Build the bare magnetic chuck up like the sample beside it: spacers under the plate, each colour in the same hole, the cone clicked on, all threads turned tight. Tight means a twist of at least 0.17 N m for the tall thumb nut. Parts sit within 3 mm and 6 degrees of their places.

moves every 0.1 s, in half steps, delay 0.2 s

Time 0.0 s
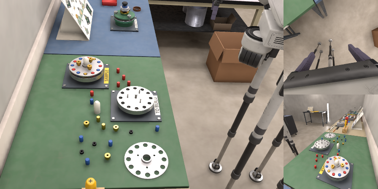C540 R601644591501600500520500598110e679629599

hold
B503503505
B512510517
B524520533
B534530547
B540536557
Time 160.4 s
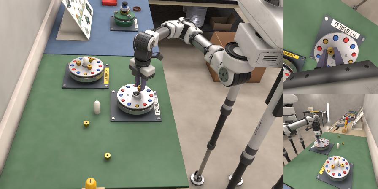C540 R512692492500600501563500422022e561653565

R500500500500612500500
R500500500500614500500e508464498
R500500500500614500500
R500500500500614500500e508466498
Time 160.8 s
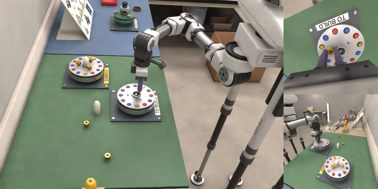C540 R512692492501600501487501401022e563647565

R500500500500612500500
R500500500500612500500e509464497
R500500500500614500500
R500500500500614500500e510458492
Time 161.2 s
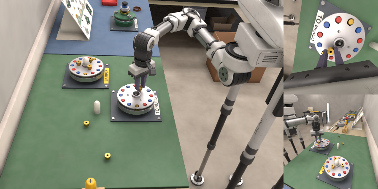C540 R512692492501600500419501442022e564641565

R500500500500612500500
R500500500500612500500e508458488
R500500500500614500500e503480495
R500500500500614500500e501496498
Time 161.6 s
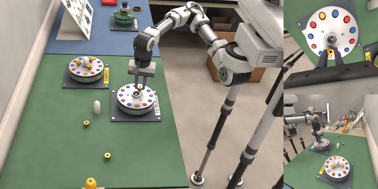C540 R512692492501600500402501519021e566633563

R500498500500612500500e500500500
R500500500500612500500e499506502
R500500500500614500500
R500500500500614500500e501496498
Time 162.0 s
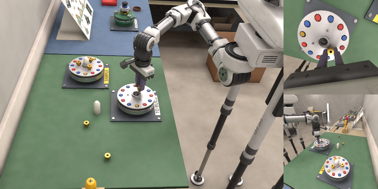C540 R512693492501600500447500585021e567630563

R500500500500614500500e500498500
R500498500500612500500e500498500
R500500500500612500500e497506501
R500498500500614500500
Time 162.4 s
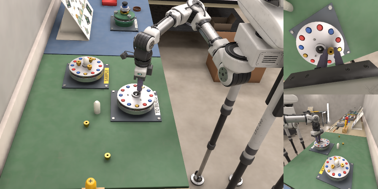C540 R512693492501600500526499597021e567630563

R500498500500614500500e499506502
R500498500502614501500
R500498500502612501500
R500498500500606500510
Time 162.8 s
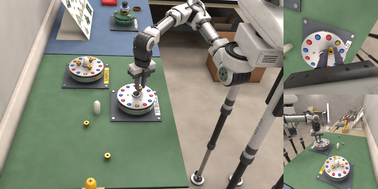C540 R512693492501600500588499547021e567630563

R500498500500568500508
R500498500500526500500
hold
hold
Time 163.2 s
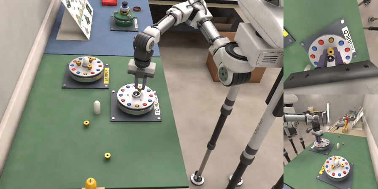C540 R512693492501600500598499480021e568626562

hold
R500500500500492500500
R500502500500456500500
R500502500500414500500e494528508
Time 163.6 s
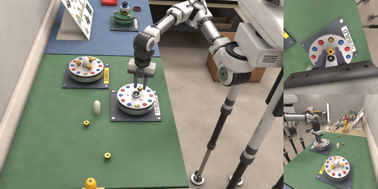C540 R512692492501600500598499478029e568625562

R500500500500392500500
R500500500500388500500
R500500500500386500500e490540508
R500502500500386500500
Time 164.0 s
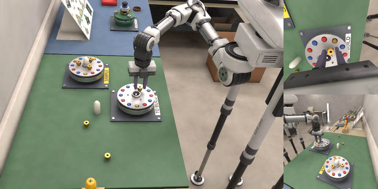C540 R512692492501600500596499529029e567631563

R500500500500388500500
R500500500501388498500e489532502
R500500500501388498500
R501500498500386500500e493528503
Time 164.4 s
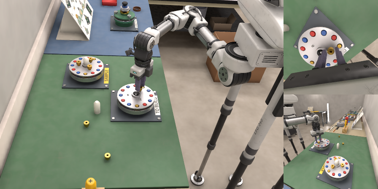C540 R512692492501600500544500590029e565640565

R501500498500386500500
R500500500500388500500
R500502500500388500500e494528501
R500502500500386500500e501490498
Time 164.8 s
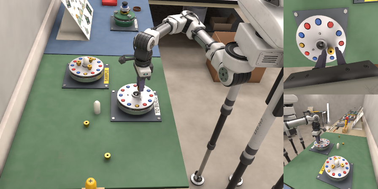C540 R512692492501600500465500594029e563646565

R500500500500386500500e503484499
R500498500500388500500
R500500500500388500500e500502500
R499500502500388500500e503488499
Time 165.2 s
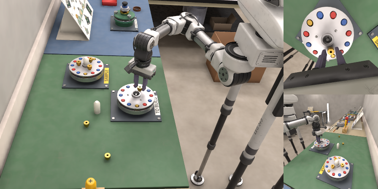C540 R512692492501600500408501538029e563647565

R502500501500388500500
R500500500500386500500e494516498
R498502499500386500500e499490497
R500500500500386500500e503486499
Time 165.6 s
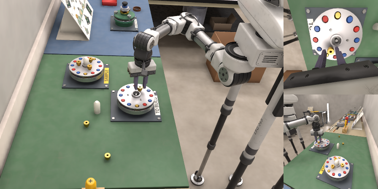C540 R512692492501600500409501460029e562648565

R502498501500388500500
R500500500500388500500e500500500
R500502500500388500500e503488499
R500500500500386500500e500500500
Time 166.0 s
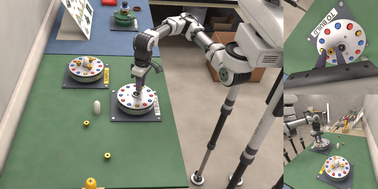C540 R512692492501600501467501405029e562648565

R500498500498386499500
R500500500500394500500e496528502
R500502500500432500500
R500500500
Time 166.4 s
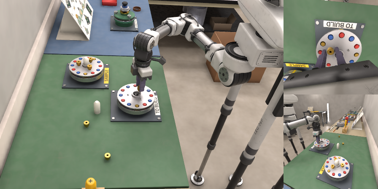C540 R512692492501600501547500412029e562649565

hold
R500500500500500500471
hold
hold
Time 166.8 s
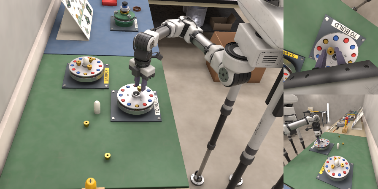C540 R512692492501600501571500430029e561652565

hold
hold
hold
R500500500500546500500e503484499
R500500500500592500500
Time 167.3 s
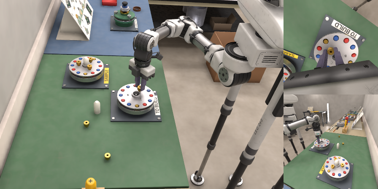C540 R512692492501600501571500430022e561652565

R500500500500614500500e509468501
R500500500500614500500
R500500500500614500500e508466498
R500500500500614500500
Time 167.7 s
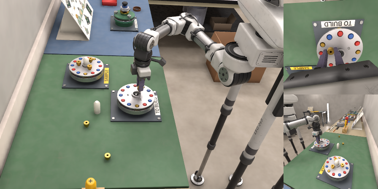C540 R512693492501600500516500401022e562648565

R500500500502614501500e508466498
R500500500502614501500
R500500500500614500500e509460494
R500500500500614500500
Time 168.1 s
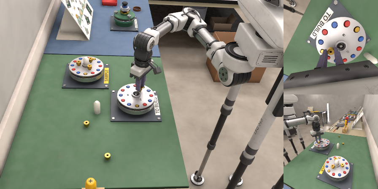C540 R512693492501600501439501421022e564641565

R500498500500614500500e510460492
R500498500500614500500
R500498500500614500500
R500500500500614500500e501492498
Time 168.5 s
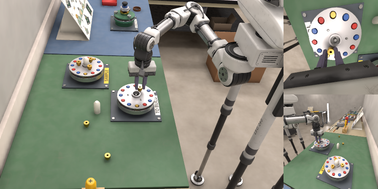C540 R512693492501600500400501491021e566633564

R500500500500614500500
R500498500500614500500e500498500
R500498500500614500500e500500500
R500498500500610500500
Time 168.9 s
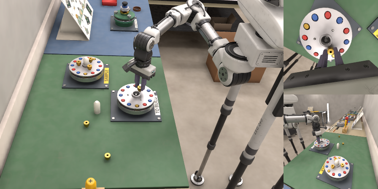C540 R512693492501600501426500567021e567630563

R500498500500588500500e499504502
R500498500500566500500e497516505
R500498500500554500500
R500498500500552500500
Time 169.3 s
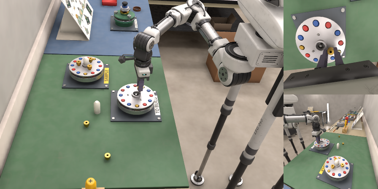C540 R512693492501600500487500599021e567630563

R500498500500550500500
R500498500500550500500e501496498
R500498500500550500500e498512503
R500498500500550500500
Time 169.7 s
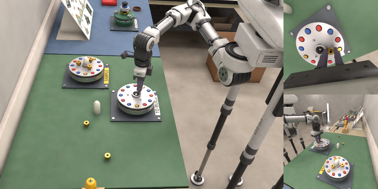C540 R512693492501600500524499597021e567629563

R500500500500482500500e501492498
hold
hold
hold
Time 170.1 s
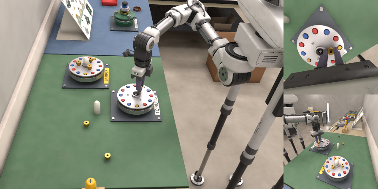C540 R512693492501600500532499595021e567630563

hold
R500500500500538500500e500500500
R500500500500570500500e498512503
R500500500500556500500
R500500500500524500500
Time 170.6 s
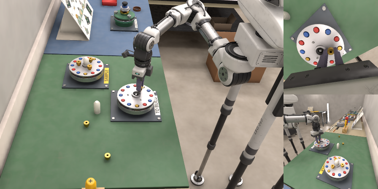C540 R512693492501600500539499592021e567629563

hold
hold
hold
hold
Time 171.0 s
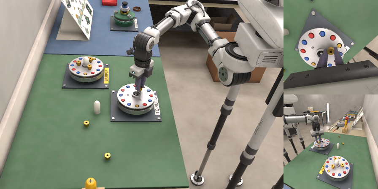C540 R512693492501600500560499580021e567631563

hold
R499500497
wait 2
R501500498500510500500
R500500500500518500500
hold
R498500499
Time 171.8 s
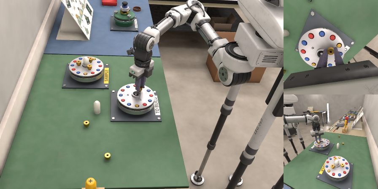C540 R512693492501600501563499578021e567630563

hold
hold
R498500499500502500513
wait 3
R500500500500502500500
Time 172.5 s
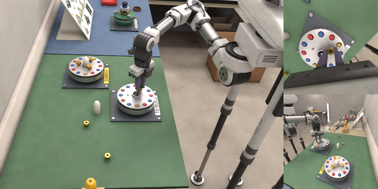C540 R512693492501600501566499575021e567630563

hold
hold
hold
R498488499
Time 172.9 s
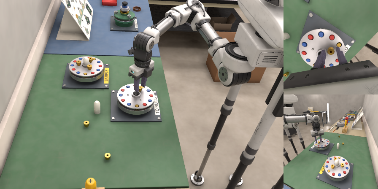C540 R512693492501600500567499575034e567630563

R498476496500498500500
R488464489500488500500
R474462478500474500500
R454476461500456500500
R438498448500442500500
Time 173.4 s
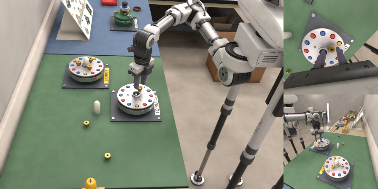C540 R511688491501600501564499577034e566629562

R429512442500432500500e418522449
R425516439500428500500e420524443
R425518439500428500500e424528441
R426518438499428502500e430530440
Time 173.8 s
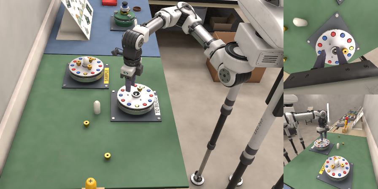C540 R499686481501600500530499595034e552632554

R424518438499428502500e432526432
R424518438499428502500e438526428
R425518439499430502500e445526428
R425518439499430502500e448524423
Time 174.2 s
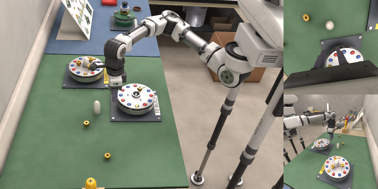C540 R483690469502600500478500598034e536637540

R427518440501430503500e451522418
R430520443501432503500e457520417
R446526456501448503500
R464530471499466502500
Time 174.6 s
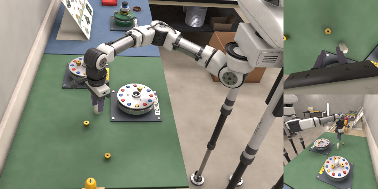C540 R468693456502600500433501574034e525643524

R482528488499482502500
R492520497
R497514501
hold
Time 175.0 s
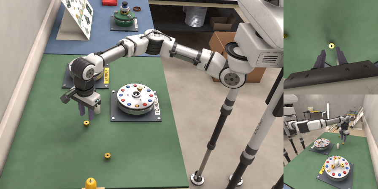C540 R460699449502600500415501552034e520647514

R500502500
hold
R500500500
hold
hold
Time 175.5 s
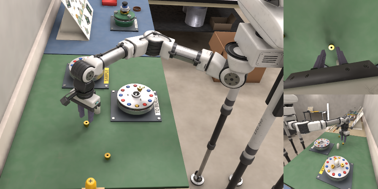C540 R459701449501600500415501552034e520648514

R499508502
R499518502
R499532502
R499536502
R500532500
R500520500e498504499
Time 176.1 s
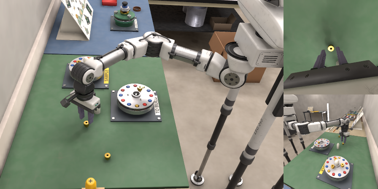C540 R459704449501600500415501552034e520650515

hold
R500502500
hold
R500500500500500500466
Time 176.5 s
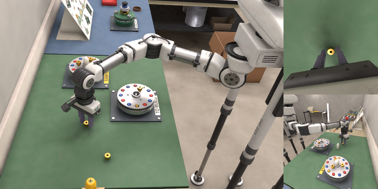C540 R459709449501600500415501552034e520652515

hold
hold
hold
hold
hold
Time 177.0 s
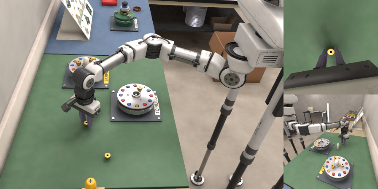C540 R459709449501600500415501552022e520652515

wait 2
R500486500
R503470502500496500500
R512448511500484500500
R526436522500470500500
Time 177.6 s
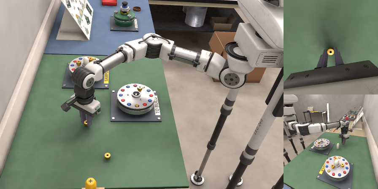C540 R459707449501600500415501552021e520651515

R541440535500450500500e522468546
R555456547501434498500e532472563
R562470552501426498500
R563476553499424497500
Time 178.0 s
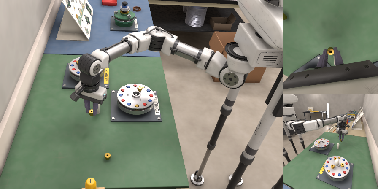C540 R465696455500600500404500527021e523646521

R564480556499424497500
R564480556501422498500e544502566
R563480553500422500500e546500563
R563480553499424497500e547502559
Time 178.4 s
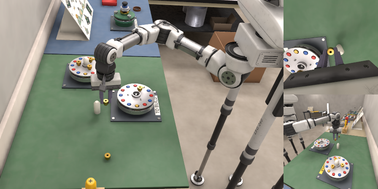C540 R479691466501600500404501473021e531645535

R562480554499424497500e549500555
R560482553501426498500e556478553
R553494543500436500500e552480545
R541506533500452500500e538500533
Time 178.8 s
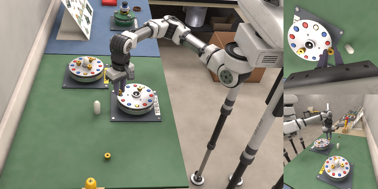C540 R492686477501600500433501426021e541645548

R524518519499472497500e520518521
R509520508501488498500e508514510
R501514503e502506504
R500508500500500500500
